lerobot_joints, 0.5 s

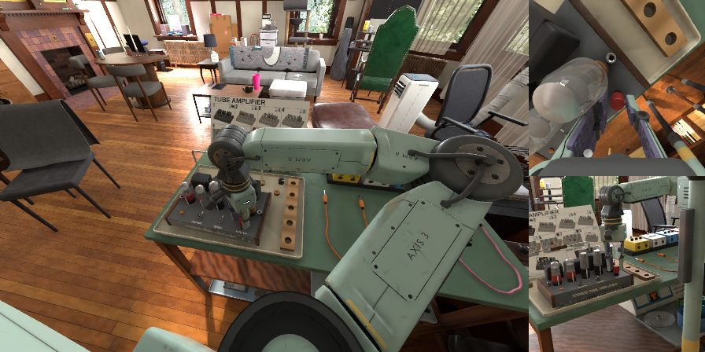R joints 38 110 -74 136 -65 86 -43, 482 178 96, 0 0 -100, -61 -79 0, 27. Torso joints 602. Base. Camera 234 26 536, 69 23 -69, 32 -95 0
{"j1.pos": 38.4, "j2.pos": 109.8, "j3.pos": -74.2, "j4.pos": 136.1, "j5.pos": -65.3, "j6.pos": 86.4, "j7.pos": -43.0, "grip.pos": 23, "t1.pos": 602.3, "forward.pos": 0.0, "left.pos": 0.0, "turn_left.pos": 0.0}

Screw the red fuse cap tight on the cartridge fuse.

{"j1.pos": 36.2, "j2.pos": 102.5, "j3.pos": -71.7, "j4.pos": 136.2, "j5.pos": -68.4, "j6.pos": 93.2, "j7.pos": -81.4, "grip.pos": 23, "t1.pos": 602.2, "forward.pos": -0.2, "left.pos": -0.2, "turn_left.pos": 0.0}
